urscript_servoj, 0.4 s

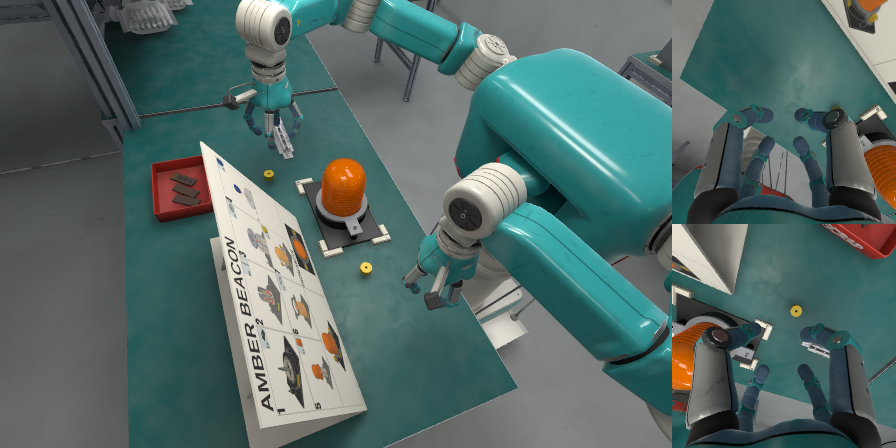R joints 104 62 -78 74 -75 98 -29, 569 -304 913, 0 1 -100, -44 -90 0, 60, tips 0 -41 123, 32 0 123, 0 32 123, -34 0 124. L joints 102 49 -67 101 -76 98 68, 451 122 893, -1 1 -100, 99 -14 -1, 36, tips 0 25 123, 25 0 123, 0 -25 123, -25 0 123. Torso joints 255. Camera 733 271 1398, -30 -51 -81, -90 42 7
servoj([1.8225, 1.0767, -1.3660, 1.2846, -1.3104, 1.7050, -0.5021]) # right
rq_move(134) # right
set_thumb([0.000, -0.041, 0.123]) # right
set_index([0.032, 0.000, 0.123]) # right
set_middle([0.000, 0.032, 0.123]) # right
set_ring([-0.034, 0.000, 0.124]) # right
servoj([1.7824, 0.8559, -1.1677, 1.7667, -1.3197, 1.7109, 1.1817]) # left
rq_move(182) # left
set_thumb([0.000, 0.025, 0.123]) # left
set_index([0.025, 0.000, 0.123]) # left
set_middle([0.000, -0.025, 0.123]) # left
set_ring([-0.025, 0.000, 0.123]) # left
set_torso([0.255])

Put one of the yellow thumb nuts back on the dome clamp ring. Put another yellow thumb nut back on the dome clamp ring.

servoj([1.6685, 1.0613, -1.3681, 1.2700, -1.3938, 1.5761, -0.9571]) # right
rq_move(173) # right
set_thumb([0.000, -0.030, 0.123]) # right
set_index([0.021, 0.000, 0.121]) # right
set_middle([0.000, 0.021, 0.121]) # right
set_ring([-0.022, 0.000, 0.122]) # right
servoj([1.8326, 0.5341, -1.2595, 1.4525, -1.3919, 1.6400, 1.5122]) # left
